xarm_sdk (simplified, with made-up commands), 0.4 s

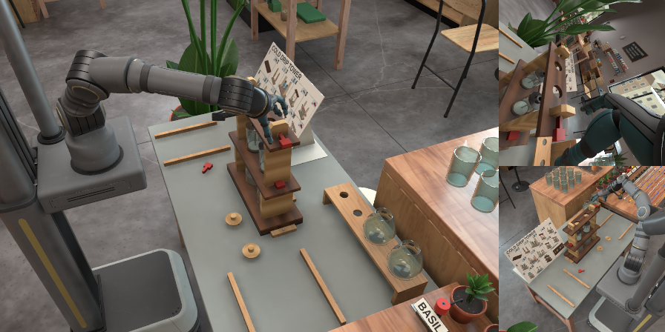R 500 -274 401, 33 -5 -94, 63 76 18, 81, tips 13 -9 104, 18 84 106, 3 88 105. Base. Camera 173 -1024 1011, 24 70 -67, 94 -34 -3
arm.set_servo_cartesian([499.8, -273.9, 400.8, 169.2, 16.6, 137.2])
arm.set_gripper_position(850)
arm.move_thumb(12.6, -8.8, 103.6)
arm.move_index(17.6, 83.9, 105.9)
arm.move_middle(3.0, 87.9, 105.4)
base.move(0.0, 0.0, 0.0)

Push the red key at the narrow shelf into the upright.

arm.set_servo_cartesian([490.8, -261.6, 400.4, 170.8, 26.0, 154.6])
arm.set_gripper_position(846)
arm.move_thumb(12.7, -8.1, 104.1)
arm.move_index(17.7, 86.4, 105.1)
arm.move_middle(3.0, 88.1, 105.4)
base.move(0.0, 0.1, 0.0)
